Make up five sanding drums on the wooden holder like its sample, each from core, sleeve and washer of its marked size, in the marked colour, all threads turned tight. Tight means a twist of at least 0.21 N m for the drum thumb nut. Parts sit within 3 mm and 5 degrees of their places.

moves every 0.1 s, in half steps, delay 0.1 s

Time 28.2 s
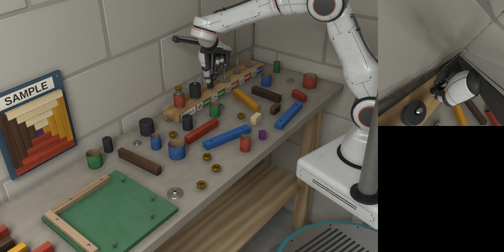C533 R509690632498600504531497595013t521548677i534582678m509583677r485560580l469559572e591594550

Rt500499500i500502500m500502500
Rt500499500i500502500m500502500
Rt500499500i500502500m500502500
Rt500495500i499507500m500506500r500499502l500499502
Rt500493499i500508499m500507500r501496504
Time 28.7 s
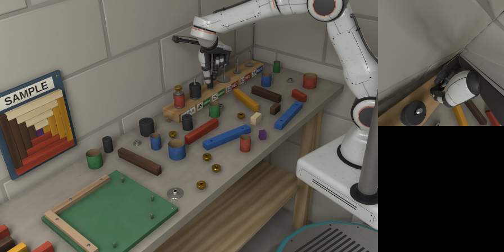C533 R509690632498600504531497595020t521545677i534585679m509587678r485560580l469559572e591594550

Rt500496499m500505500r500498508l501497507
Rt500499500i500502500m500501500r500499506l501499504
Rt500501500r500500504l501498507
R504498498r500500503l501499506
Rt500501500r500500503
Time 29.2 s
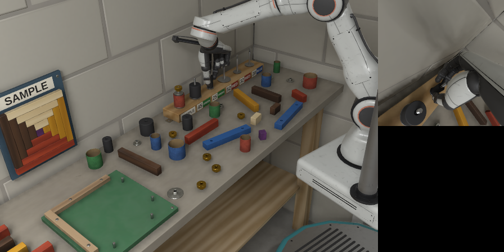C533 R509690632498600504531497595030t521540677i533592678m509592678r486557588l469556580e591594550

Rr500500503
Rr500500503
R502494499t500497500i500503499m500503500r500500503
R502478499t500495500i500505500m500505500l500500501
R504460500
R513446501500506500500i500503500
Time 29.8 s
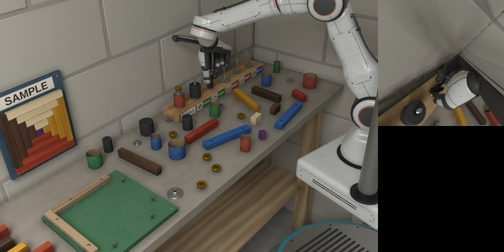C533 R509688632498600504531497595035t521539677i533594678m509594678r486557593l470556584e592594550

R524442505500512500500
R547448515498520501500l501500500
R569462521497528499500
R580476525497534499500
R585490527499538498500
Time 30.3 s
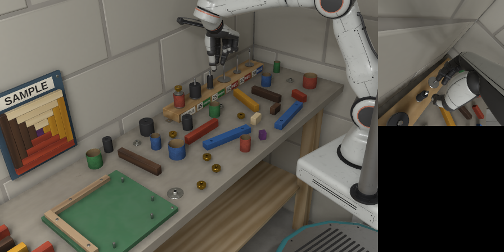C533 R519675635498600504544498590039t521536677i533597678m509597678r486557594l470556585e597591549

R584500530499540498500
R582504531497542499500
R576508531497542499500
R575510534499542498500
R572512537498542496500
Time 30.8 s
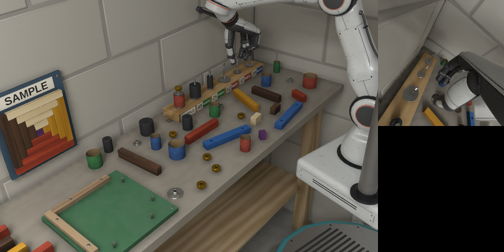C533 R540674643499600502575500567040t521536677i533597678m509597678r486557594l470556585e600591553

R573512539498544496500
R569512540499544498500
R566512544497542499500
R566514548497542499500
R565514551499540498500
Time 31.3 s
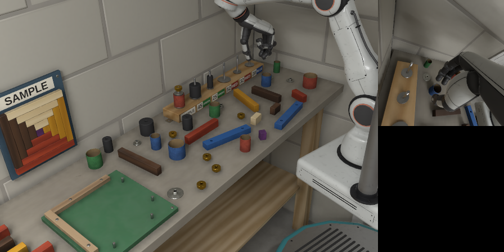C533 R559678654500600501595500531040t521536677i533597678m509597678r486557594l470556585e598596563

R564516555500540500500
R561516557500538500500
R559518558500536500500
R554522557500530500500
R547524550500522500500
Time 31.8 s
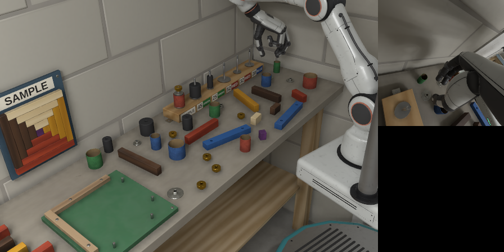C533 R576682670499600500600501494040t521536677i533597678m509597678r486557594l470556585e598606580

R537524541500518500500
R524522527502512499500
R514520514502506499500
R509510505
hold
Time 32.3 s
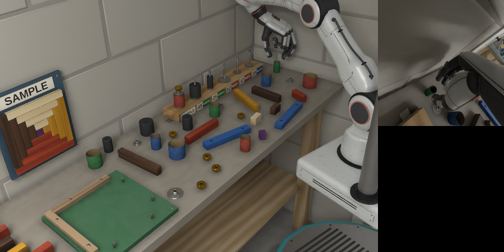C533 R584689680500600500598500478040t521536677i533597678m509597678r486557594l470556585e598615590

hold
R499498498500500500500
hold
hold
hold
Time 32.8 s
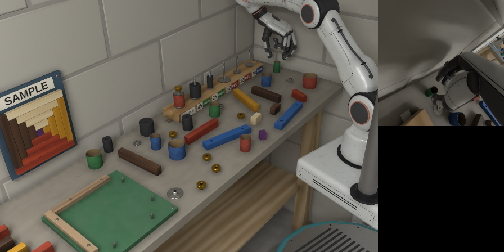C533 R585689680500600500598500478040t521536677i533597678m509597678r486557594l470556585e598615590

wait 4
R502512499
R502524499
R502534499
R502534499
R502530499
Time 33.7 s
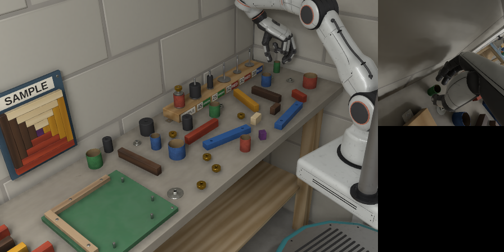C533 R585695680500600500598500478040t521536677i533597678m509597678r486557594l470556585e598616591

R501522497
R501510497
hold
hold
hold
Rt500505500i500496500m500495500
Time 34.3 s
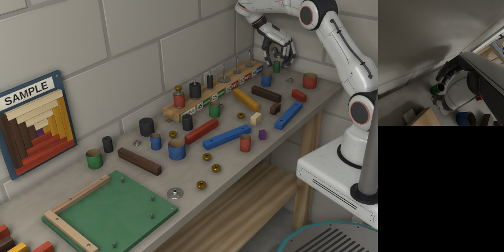C533 R585699680500600500598500478040t521536677i533597678m509597678r486557594l470556585e598617591

hold
Rt500505500i500496500m500495500
Rt500504500i500495500m500495500
Rt500504500m500495500
Rt500504500i500495500m500495500
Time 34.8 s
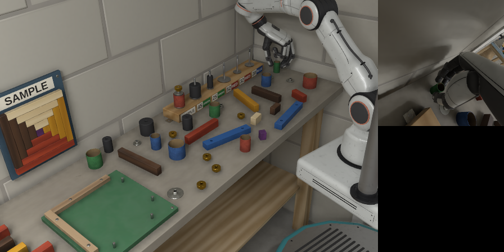C533 R585699680500600500598500478027t521543677i533591678m509590678r486557594l470556585e598617591

Rt500504500i500495500m500495500
Rt500499500i500495500m501500500
Rt500501500i500499500m500499500
Rt501509497i500498499m500496498r500500499l500500498
Rt502518495i499495498m499493497r500500496l501500496
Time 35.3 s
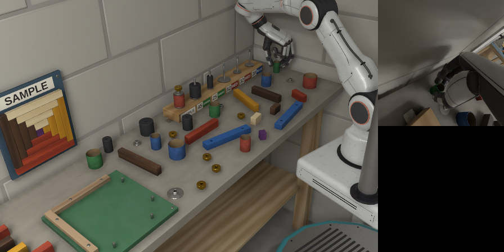C533 R585699680500600500598500478022t521543677i534587678m509587678r486557594l470556585e598617591

Rt501516496
Ri499493498m500493497r500500496l501501496
Rt501512497r500500496l501501496
Rr500500496
Rr500501496l500501497
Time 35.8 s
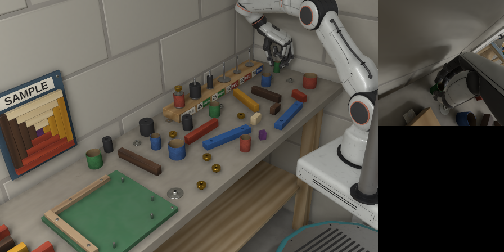C533 R585699680500600500598500478019t522546676i534587678m509586678r486557587l470557579e598617591

Rr500501496l500501497
R502494499
R502486499r499501496l500501497
R498478496
R497472493500498500500
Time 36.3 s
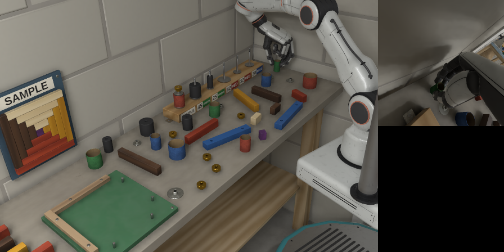C533 R585698680500600500598500478019t522546676i534587678m509586678r486558582l469558574e598616591

R492472486500494500500r500502498l500501498
R484474477500490500500
R475472465500484500500t501514496r500502499
R466470456500478500500t501516495i498492497m499492497
R456468447500470500500t501518494i498491497m499491496
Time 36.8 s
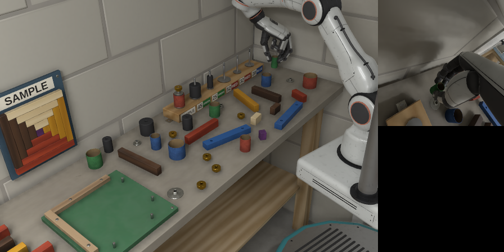C533 R580690674499600500599501489019t522546676i534587678m509586678r486560579l469559572e598611586

R449470441500464500500t501519494m500490496
R449472441500460500500
R448474444500458500500
R448474448500458500500
R446476453500458500500
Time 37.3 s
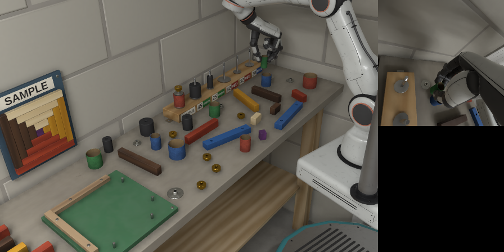C533 R566683659500600500597500525018t522547676i534587678m509586678r486561579l469559572e599598568

R445476456500456500500
R446478460500456500500
R443476461499456503500
R441478464499458503500
R438478465501456502500
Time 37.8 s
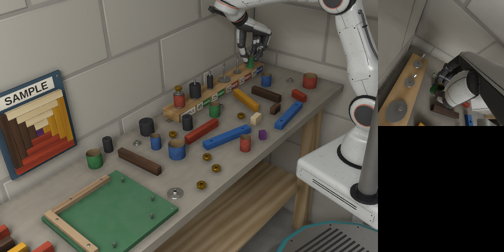C533 R550677648500600500578500563018t522547676i534587678m509586678r486561579l469559572e601592555

R436478466501456502500
R433476470501456502500
R432476472499458503500
R427476472499460503500
R428476474501466502500
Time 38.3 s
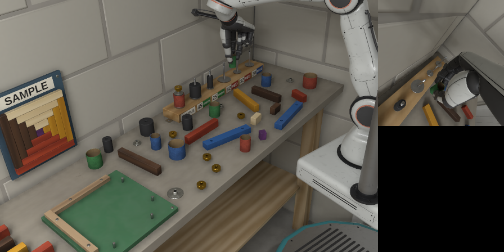C533 R528671638501600500542500591018t522547676i534587678m509586678r486561579l469559572e603589548

R434480478501472502500
R445482482499476503500
R457484485499484503500
R468486490500490504500
R480492493500494504500
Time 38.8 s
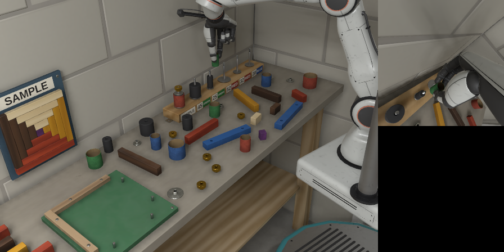C533 R514667634501600500524500597018t522547676i534587678m509586678r486561579l469559572e599590547

hold
hold
hold
hold
hold
R504498500
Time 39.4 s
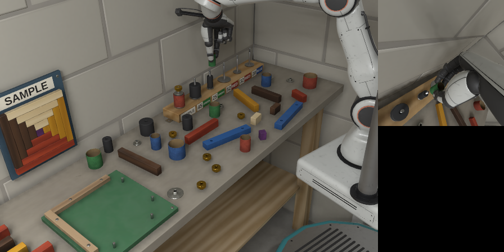C533 R512666633499600500522500598018t522547676i534587678m509586678r486561579l469559572e599590547

hold
R504498500
hold
hold
R494500496502500499500
R488506492
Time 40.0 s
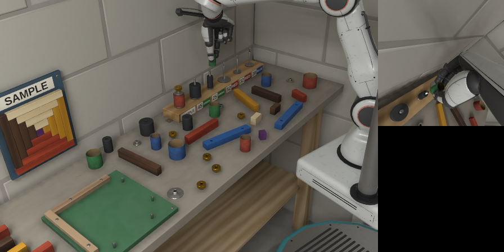C533 R512666633499600500522500598018t522547676i534587678m509586678r486561579l469559572e599590547

R488516492503500497500
R492524497
R497530499502500499500
R502532499
R504524498
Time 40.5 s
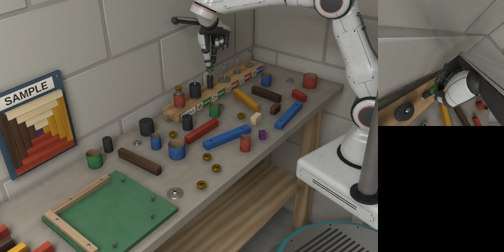C533 R510673632502600502522498597018t522547676i534587678m509586678r486561579l469559572e596592548

R502512499
hold
hold
R504498498
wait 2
R504502498
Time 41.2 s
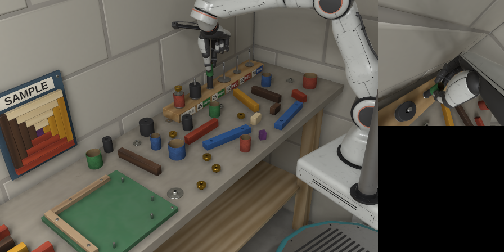C533 R509676632501600502522498598018t522547676i534587678m509586678r486561579l469559572e595592548

R504506498
R502508499
R502508499
R504508498
R504508498
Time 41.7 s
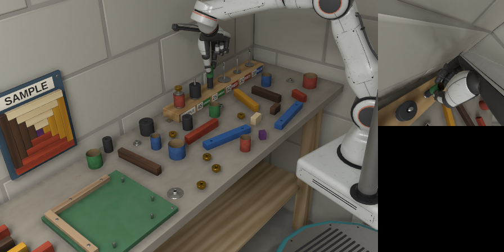C533 R509678632501600502522498598018t522547676i534587678m509586678r486561579l469559572e595592548

R502508499
R502510499
R504510500
R504508500t501517495i498490497m499490496
R502508499
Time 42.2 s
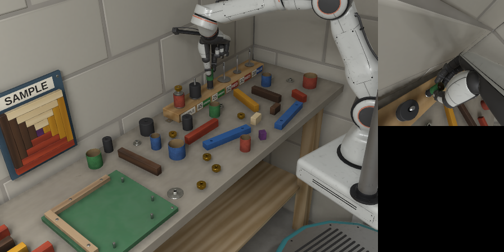C533 R509681632501600502522498598018t522547676i534587678m509586678r486561579l469559572e594592549

R502508499
R502508499
R502508499
R504510498
R504508500
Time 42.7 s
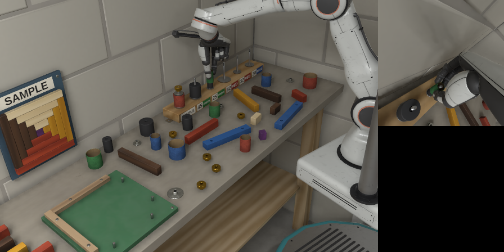C533 R509684632501600502522498598018t522547676i534586678m509586678r486561579l469559572e594593549

R503508501
R502508499
R504508498
R504508498
R502508499
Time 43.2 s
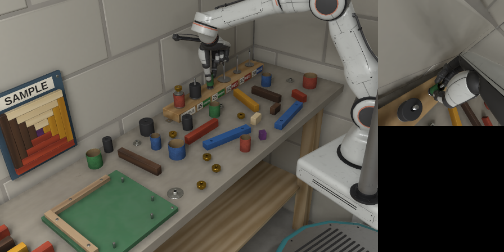C533 R509687632502600502522498598018t522547676i534586678m509586678r486561579l469559572e593593549

R502508499
R502508499
R503508501
hold
R504502498
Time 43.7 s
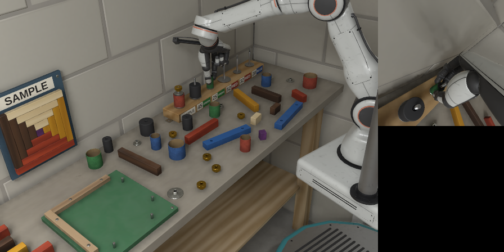C533 R509690632501600502522498598018t522547676i534586678m509586678r486561579l469559572e592594550

hold
hold
R502498499
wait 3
Rt501511497i499494498m500494498
Rt500502500i500499500m500499500
Rt500499500i500501500m500501500
Rt500499500i500502500m500502500
Rt500498500i500502500
